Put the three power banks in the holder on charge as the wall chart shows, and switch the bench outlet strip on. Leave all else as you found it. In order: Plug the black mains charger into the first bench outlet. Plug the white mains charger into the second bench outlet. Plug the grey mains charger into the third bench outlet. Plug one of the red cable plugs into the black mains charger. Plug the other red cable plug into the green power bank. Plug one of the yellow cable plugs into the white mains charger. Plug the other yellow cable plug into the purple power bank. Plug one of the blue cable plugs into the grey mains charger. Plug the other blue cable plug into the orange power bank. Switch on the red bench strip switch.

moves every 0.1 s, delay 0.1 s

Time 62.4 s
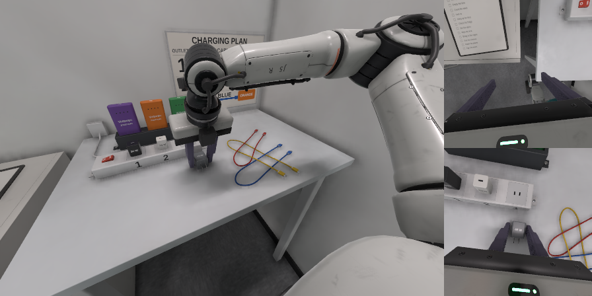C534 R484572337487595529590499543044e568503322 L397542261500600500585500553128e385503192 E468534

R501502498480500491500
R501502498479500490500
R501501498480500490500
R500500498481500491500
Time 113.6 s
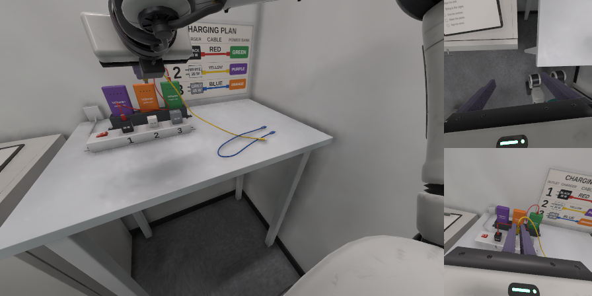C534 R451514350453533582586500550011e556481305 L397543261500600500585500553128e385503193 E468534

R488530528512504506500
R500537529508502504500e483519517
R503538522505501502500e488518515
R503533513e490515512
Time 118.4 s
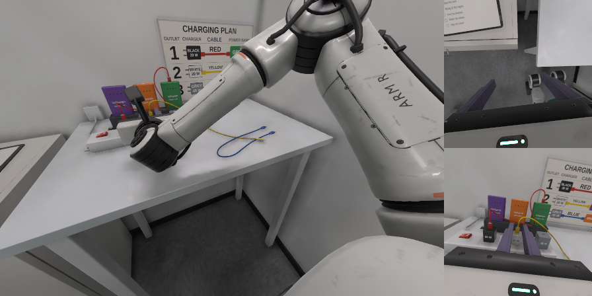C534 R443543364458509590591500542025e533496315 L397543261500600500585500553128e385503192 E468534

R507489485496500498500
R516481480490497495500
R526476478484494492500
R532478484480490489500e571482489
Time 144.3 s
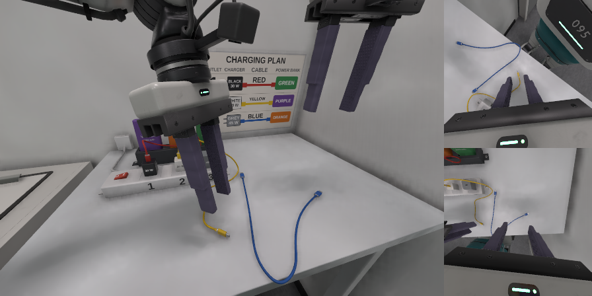C526 R548515318500600500600500506058e588483265 L498547295521597488449500414033e424480259 E497526

L501516500498500497500
L501516500498500497500
L501515499498500497500
L500515499498500497500
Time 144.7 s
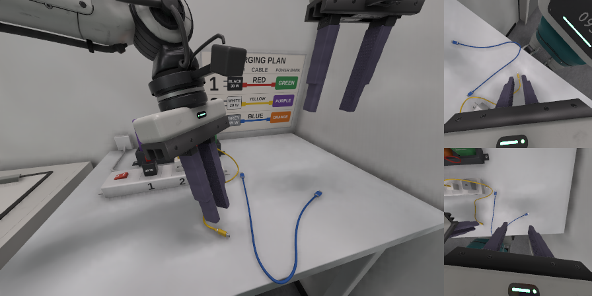C526 R548515318500600500600500506058e588483265 L499554295525596485449500414022e421482261 E497526

L500516500499500497500
L501515500499500497500
L501514500
L500514500
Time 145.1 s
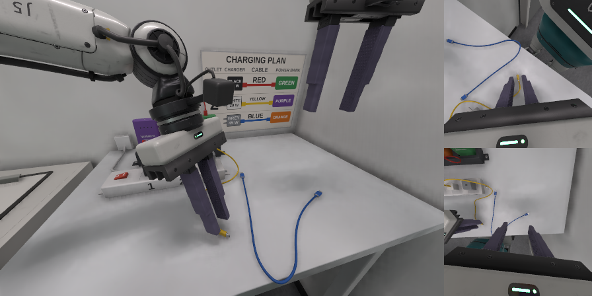C526 R548515318500600500600500506058e588483265 L499560295529594483449500414022e418485264 E497526

L500511500
L500507500
hold
hold
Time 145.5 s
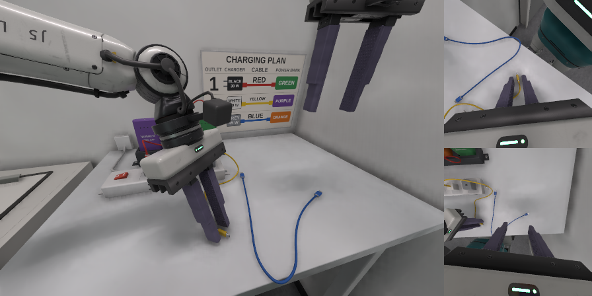C526 R548515318500600500600500506058e588483265 L499565295529594483449500414022e418486265 E497526

L500501500499500500478
hold
hold
hold
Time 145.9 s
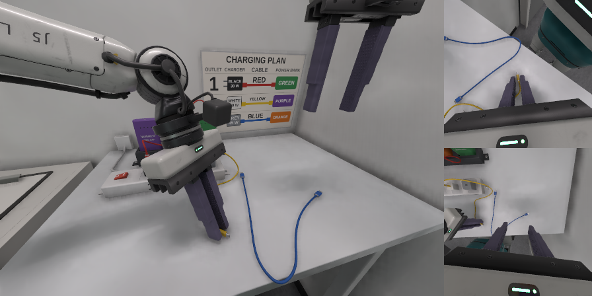C526 R548515318500600500600500506058e588483265 L499565295530594482449500414006e418487266 E497526

L500501499
hold
hold
hold
L500489499501503501500
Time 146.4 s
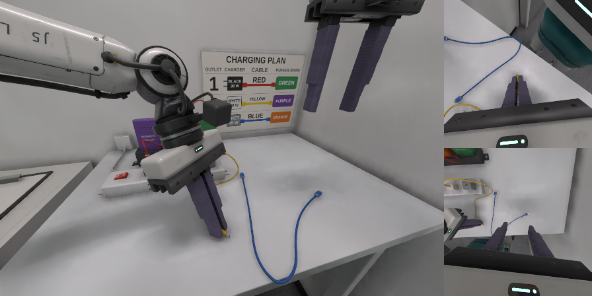C526 R548515318500600500600500506058e588483265 L499565295530594483449500414005e418487266 E497526

L500476499502506503500
L500460500504509505500
L499451502505512507500
L494453507507517509500e524488492
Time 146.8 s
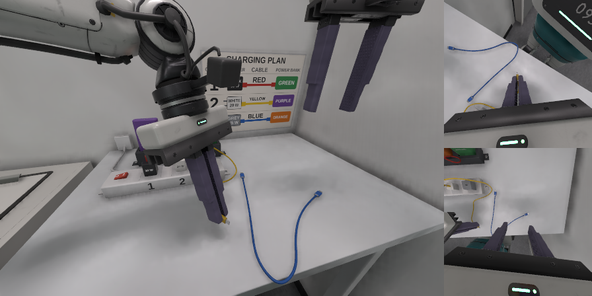C526 R548515318500600500600500506058e588483265 L499552295523596484440501420005e421484264 E497526

L489461514509520510500
L485471519511522510500
L483479521512522510500
L482483523513522508500
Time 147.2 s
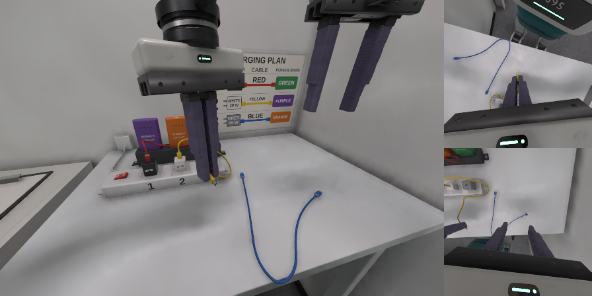C526 R548515318500600500600500506058e587483265 L494537301505600494419501442005e430480261 E497526

L482484523513522507500
L481484523514522506500
L481484523515522505500
L482484523515522503500
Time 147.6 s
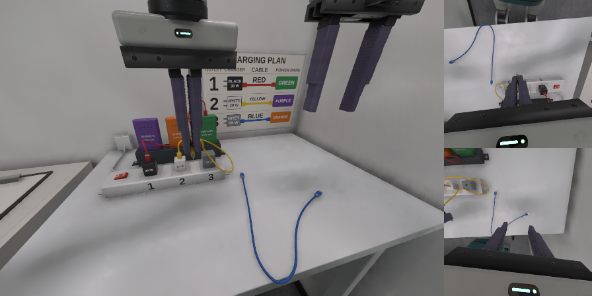C526 R548515318500600500600500506058e587483265 L486530311496599514404500472005e429479260 E497526

L482485523515522502500
L482485523515522501500e470503489
L482484522515522500500
L482484522515522498500
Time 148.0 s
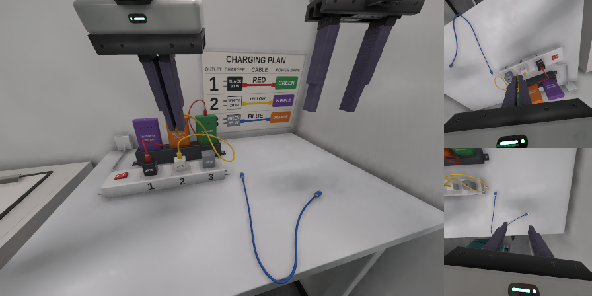C526 R548515318500600500600500506058e588483265 L478523321502593537400500506005e418480256 E497526

L482485523515522497500
L482485523514522496500
L482485523514522494500
L482485523513523493500
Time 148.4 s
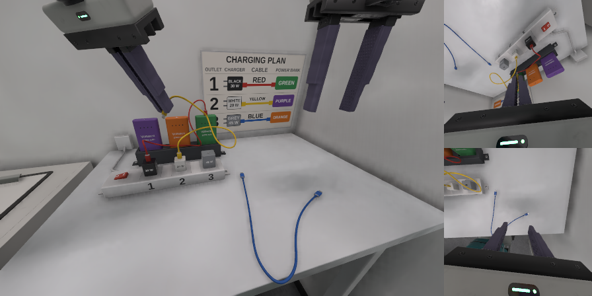C526 R548515318500600500600500506058e588483265 L470516331522582552408500539005e402487254 E497526

L482485523512523492500
L482486523512522491500
L481489523512522490500
L479493523511522489500
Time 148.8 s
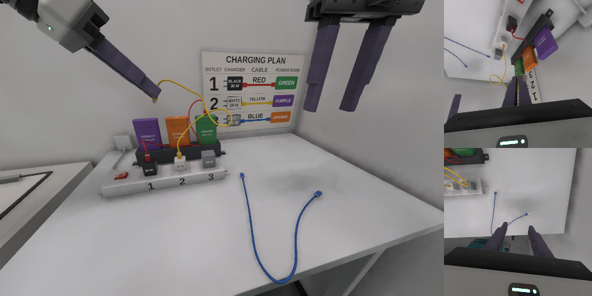C526 R548515318500600500600500506058e588483265 L462509341550567554426501568005e387501255 E497526

L477497523510522489500
L476501524509522488500
L476506524508522487500
L478513522506520488500
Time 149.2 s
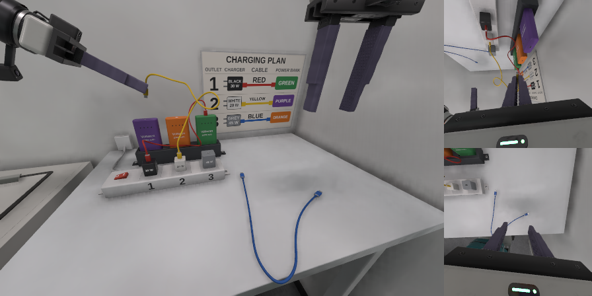C526 R548515318500600500600500506058e588483265 L451509351577549541453501588005e383515262 E497526

L481519519505518489500
L488523512503512492500
L494524506502506496500
L497518502
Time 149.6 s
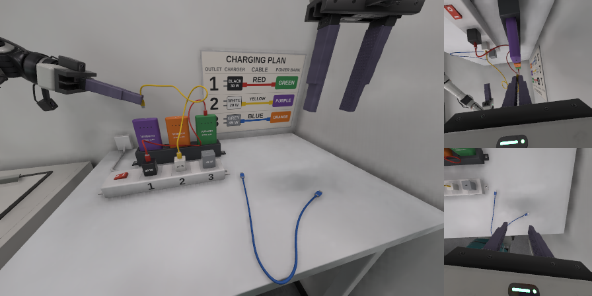C526 R548515318500600500600500506058e588483265 L445518358591535524474501597005e389524273 E497526

L499511501e497502498
L500506500
hold
hold
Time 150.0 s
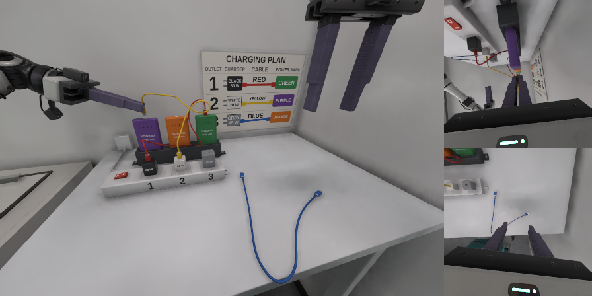C526 R548515318500600500600500506058e587483265 L444521358591534523475500597005e388527273 E497526

hold
hold
hold
hold
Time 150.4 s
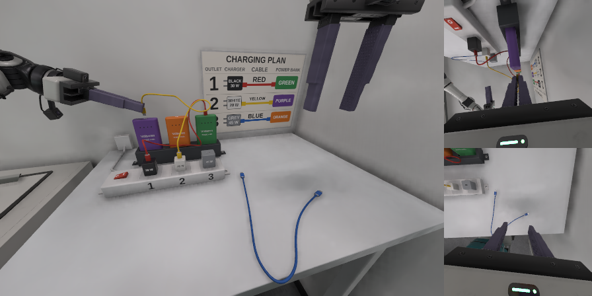C526 R548515318500600500600500506058e587483265 L444522358591534523475500597005e387527273 E497526

hold
hold
L500502500500500499500
L499504500500500498500
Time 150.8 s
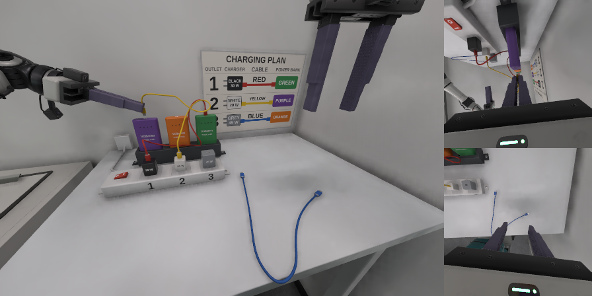C526 R548515318500600500600500506058e587483265 L444522358591534523475500597005e387527273 E497526

L499505500
L499504500
L500504500
L500504500
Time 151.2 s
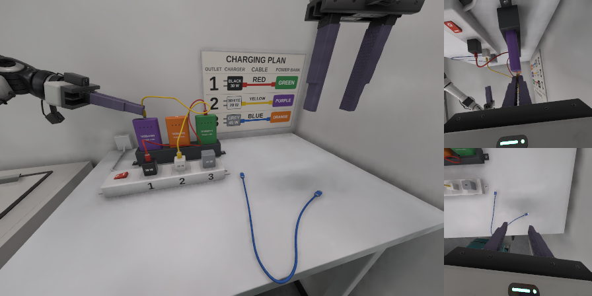C526 R548515318500600500600500506058e587483265 L444524358592533523475500597005e386528273 E497526

L500505500
L500507500500500501500
L500509501499501502500
L500511501498501503500
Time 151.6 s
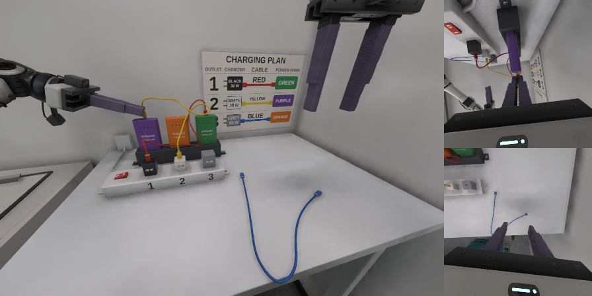C526 R548515318500600500600500506058e587483265 L444524358592532524475499597005e386529272 E497526

L500513501
L500514501499500503500
L500516501498500504500
L500518501
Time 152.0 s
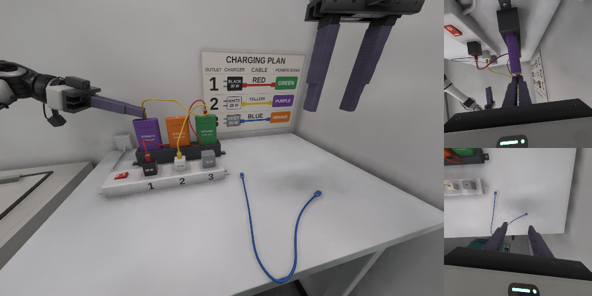C526 R548515318500600500600500506058e587483265 L444526359592533523476499597005e386530273 E497526

L499517501498500504500
L499519501498500505500
L499522501
L499501502500500500500
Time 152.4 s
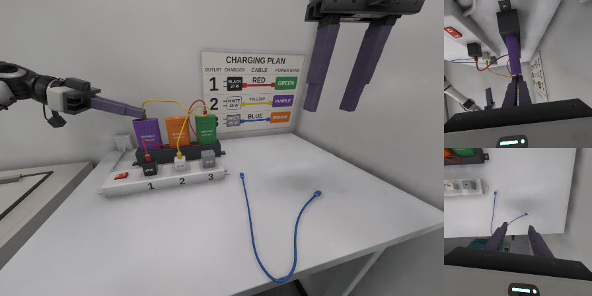C526 R548515318500600500600500506058e587483265 L444526359591533524475498597005e385530272 E497526

hold
L500502501
hold
hold
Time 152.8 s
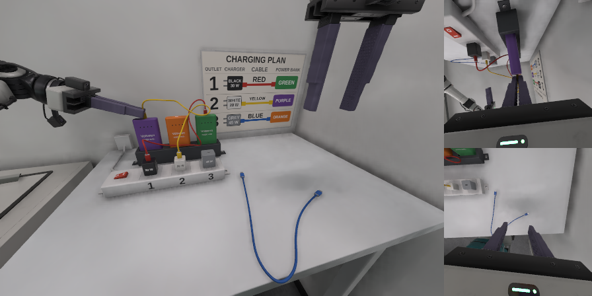C526 R548515318500600500600500506058e587483265 L444526359592532524475498597005e385530272 E497526

hold
L500502501500500500519
hold
hold
L500502500
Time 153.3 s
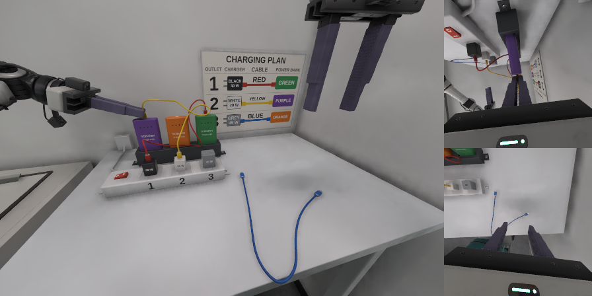C526 R548515318500600500600500506058e587483265 L444526359592532524475498597011e385530272 E497526

hold
hold
L499499500
R498502501500496500500 L494493499499500501500
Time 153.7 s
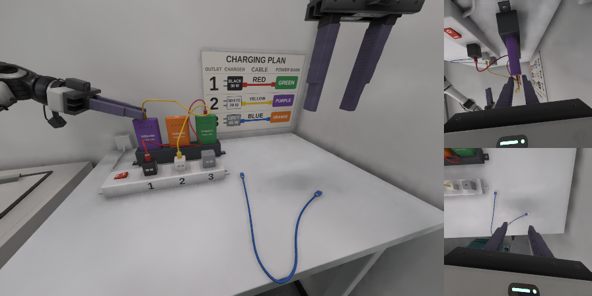C526 R548515318500600500600500506058e587483265 L444526359592532524475498597024e385530272 E497526

R496504502500490500500 L488485496499500503500
R493506504499483500500 L484479487498496507503
R491508505499476500496 L482476475496492511506
R490509505500475500500 L488482466495488513500
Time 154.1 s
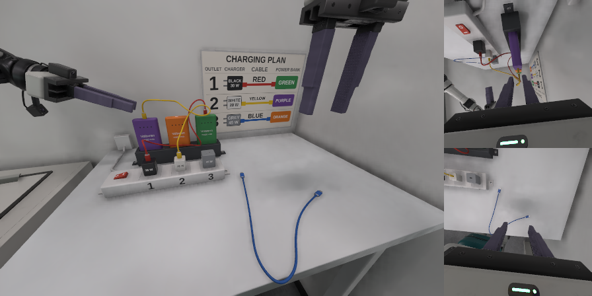C526 R546517319500600499597500525058e587484267 L438519354588540527471499596024e385526270 E497526

R490509505500476500500 L500495462495485513500
R491509505499477499500 L507503459494484513510
R490509505499475499500e493502506 L510505455492483514500e485489462
R489509506500474500495e491498502 L512505451490481514504
